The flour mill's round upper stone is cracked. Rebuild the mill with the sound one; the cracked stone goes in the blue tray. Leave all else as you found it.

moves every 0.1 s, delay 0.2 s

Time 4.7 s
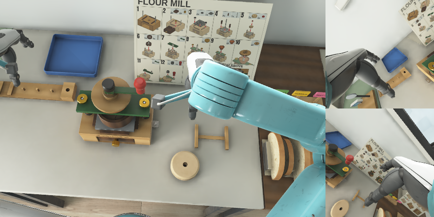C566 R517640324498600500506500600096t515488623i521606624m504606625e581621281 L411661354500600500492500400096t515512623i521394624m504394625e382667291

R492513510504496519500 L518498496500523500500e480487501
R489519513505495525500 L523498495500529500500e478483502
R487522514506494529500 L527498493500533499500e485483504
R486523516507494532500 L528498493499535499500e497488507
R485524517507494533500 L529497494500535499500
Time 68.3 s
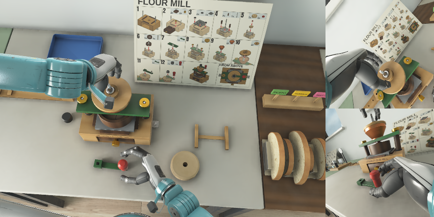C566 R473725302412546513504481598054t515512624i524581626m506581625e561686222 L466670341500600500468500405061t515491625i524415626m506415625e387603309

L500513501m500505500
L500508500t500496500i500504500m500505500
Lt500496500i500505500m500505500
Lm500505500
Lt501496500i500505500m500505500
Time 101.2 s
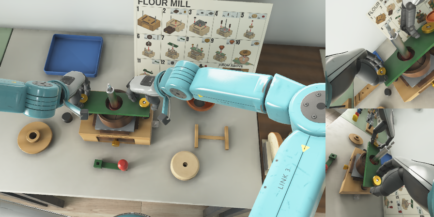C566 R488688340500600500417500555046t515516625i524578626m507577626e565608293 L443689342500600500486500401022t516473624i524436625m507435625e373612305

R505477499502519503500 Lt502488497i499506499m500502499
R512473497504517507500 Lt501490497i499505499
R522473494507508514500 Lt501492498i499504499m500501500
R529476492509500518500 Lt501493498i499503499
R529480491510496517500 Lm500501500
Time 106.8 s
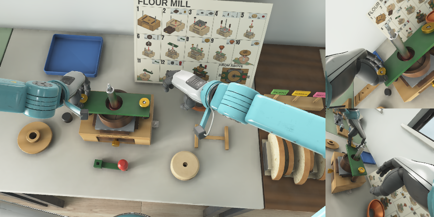C566 R510672336480597515439476576047t515516625i524577626m507577626e590612268 L444689342500600500486500401023t516473624i524436625m506435625e374611305

Lt501488497
R499501500
R496502501499498499500
R490503503498496497500
R483504505498493495500e484488521
R477507506497490494500
R470509507495487492500
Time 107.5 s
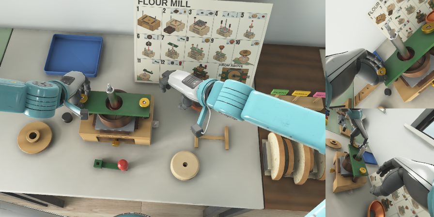C566 R507674337483598512434480573047t515516625i524577626m507577626e587610273 L444689342500600500486500401023t515473624i524436625m506435625e374611305

R467510507495485491500
R468508507496486491500
R474507506496489493500
R481505504497492495500
R488504503498495497500
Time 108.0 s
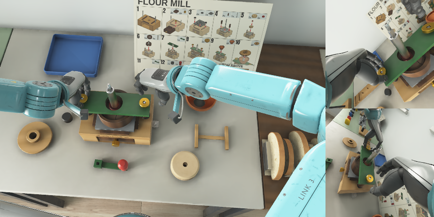C566 R492678339497600501417496556047t515516625i524577626m507577626e570605289 L443689342500600500486500401023t515473624i524436625m506435625e374610305

R494502502
hold
hold
R500501500
R500506500
R500512500500499499500
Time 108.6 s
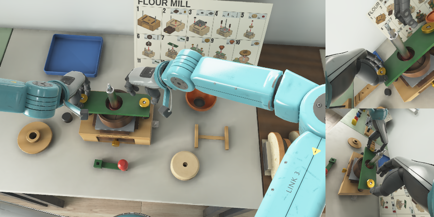C566 R488679340499600500415500553047t515516625i524577626m507577626e567606292 L444689342500600500486500401023t515473624i524436625m506435625e374610305

R499518500e495504505
R499520500
R500518500501500500500
R500514500
R500508500
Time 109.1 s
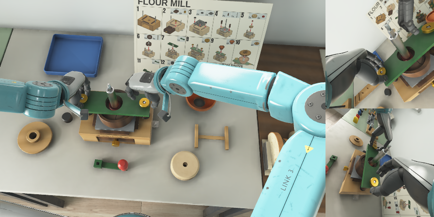C566 R488687340500600500414500552047t515516625i524577626m507577626e565609294 L443689342500600500486500401023t515473624i524436625m506435625e374611305

hold
hold
Rt500507500i500494500m500494500
Rt500513500i500488500m500488500
Rt500507499i500497499m500497499
Rt502521495i499489498m499490497
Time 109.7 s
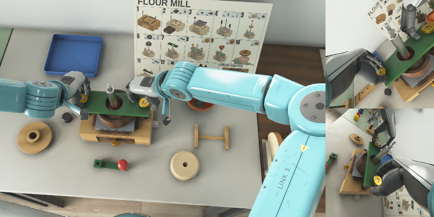C566 R488689339500600501414500552041t515519625i524575626m507575626e565610294 L444689342500600500486500401023t515473624i524436625m506435625e374611305

Rt504535486i498482494m499483493
Rt505544478i497476492m499477491
Rm499482492
Rm499482492
Rt505538481i498481493m499484493
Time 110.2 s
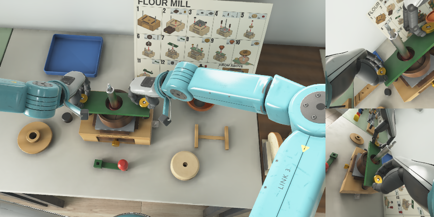C566 R489690339500600500414500552020t515530624i523565624m506565624e565610294 L444689342500600500486500401022t515473624i524436625m506435625e374611305

Rt504533486i498484495m500486495
Rt503527489i498487496m500489496
Rt502521492i498490497m500492497
Rt502516495i499493498m501494498
R499500502500498500500t501511497i499495499m501497499
R499500502500488500500t501512497e503516500
R499500501500478500500t501516496i499494499m500496499 L499501502
R499500501500468500500t501519494i499492498m500495498e499537502 L499501503500491501500
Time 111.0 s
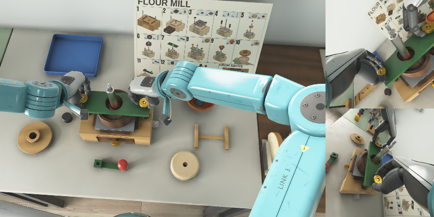C566 R488690339501600500411500546022t516528624i524566625m506565624e565613294 L443689342500600500486500401022t515473624i524435625m506435625e374611305

R499500501500459500500t501523492i499490497m500492497 L499501502500478501500
R499500501499453500500 L500501502500467500500
R499500501499452500500i498489497m499491497 L499501502500460500500
R499500500500452500500 L499501502500456500500e536509511
R499500500500452500500 L499501502500454501500
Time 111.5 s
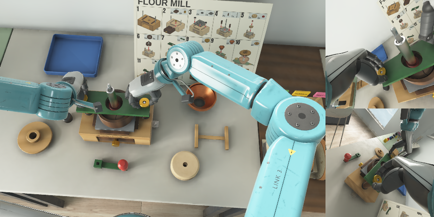C566 R489689340501600500403501477021t516529624i524566625m506565624e558628298 L444689342500600500527500404023t515473624i524436625m506435625e382614309

R499500500499455500500 L499501502500457501500
R499500500499460500500t501520493e453498512 L499501501500462501500m501502500
R499499500500471500500t500510498i499495499m500496499 L499501501500472501500t502494499i499502500m500501500
R499499500500484499500t500501500i500501500m500501500 L499501501500484501500t501500500i500499500m499500500
R499500500500504499500t500499500i500501500 L499501501500504500500t501501500i500499500m499499500
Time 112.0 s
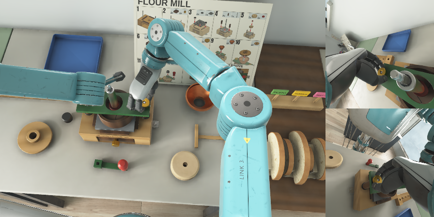C566 R488689340499600500443500418021t516529624i523566625m505565624e536629304 L444689343500600499582500443023t513473624i524436625m506435625e397619312

R499500500500525499500t500499500i500502500m500502500 L499501500500525500500t501501500i500498500m500498500e484490498
R500500500501542500500t500499500i500502500m500502500 L499501500500542500500t501502500i500497500m501497500
R501500500501552500500t500498500i500503500m500504500e557497482 L500500500500552500500t500502500i500496500m500496500e461485493
R500500499500556501500t500491499i500507500m500507500 L499500499500556500500t500507500i500490500m500492500
R500500500500557501500t500492500i500509500m501506501e546483479 L499500499499558499500t500507499e452488486
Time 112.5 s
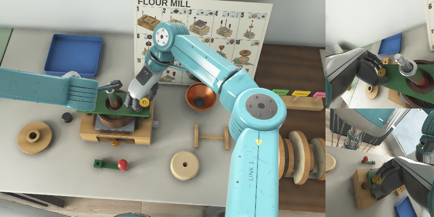C566 R488689340501600501411502454027t516526624i524569625m505568625e551629300 L444689343499600500546500411030t515478625i524433625m506432625e388615310

R500500500500551501500i500508500m501505501 L500500499499551499500t500504500m501495500
R500500500500541501500t499498500i500506500e519473490 L500500499500541499500t501500500
R500500500500533501500 L500500499500533499500t500499500
R500500500500530501500i500499500 L500500500500531500500t500499500e484492491
R500500499500530501500i500497500e501481498 L500500501500530500500
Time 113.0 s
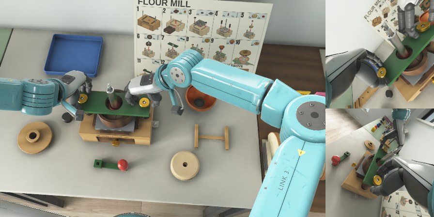C566 R488689340501600500406501534043t515519624i524579625m506575625e566618294 L443689342499600500466500406043t515482624i524425625m507425625e370611303

R500500499500530501500i500496500e501496499 L500501500499530500500
R500501500500530500500 L500501499499530499500e504480498
R500500501500530500500 L500500499499530499500
R500500501500527500500 L499500501500526500500e511481501
R500500501501524500500 L500500503501522500500
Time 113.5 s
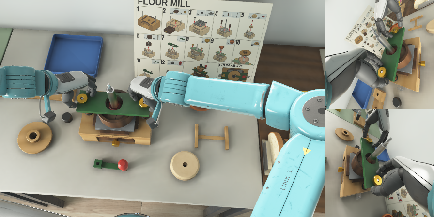C566 R488689339501600500436501577042t515519624i524575625m506575625e566615293 L443689342500600499422499438043t515482624i524424625m507425625e370602301

R499500501501522500500 L501500501500521500500e488526500
R499500501500521500500 L500500500500521500500e484537498
R500500500500520500500 L499500499500521500500
R500500499500527500500 L500500500500528500500e496540501
R500501499500538500500 L500501500500539500500e506544505
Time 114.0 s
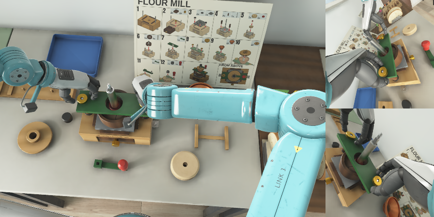C566 R488689340500600500472500596042t515519624i524575625m506575625e562618296 L443689343499600500404499472043t515482624i524424625m507425625e366612301

R500500501500547500500 L499501500500548500500
R500500501500553500500e459511516 L500500500500553500500
R500500500500555500500t500503501i500497501m500496500 L501500500500555500500t500496500i500504500m500503500
R500500499500551499500t500508501i500491501m500490500 L501500500500551500500t500490500i500510500m500509500
R500501499500540499500t500502500i500499500m500498500e466510507 L501500500500541500500t501493499i500503499m500503499
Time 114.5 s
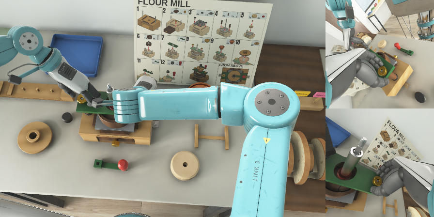C566 R488689340499600500553500585041t515519624i524575625m506575626e545624303 L443689343500600500415500552042t515482624i524425625m507425625e379627307

R499500499500522499500t501516497i499492498m500492498 L500500500500523501500t500501500i500501500m500501500
Rt503532489i498484495m499484494 Lt500498500i500504500m500503500
R500500500500501500500t505545479i497475492m499476490 Li500503501m500503501
Rt505541479 Lt500496500i500505500m500504500
Lt500496499
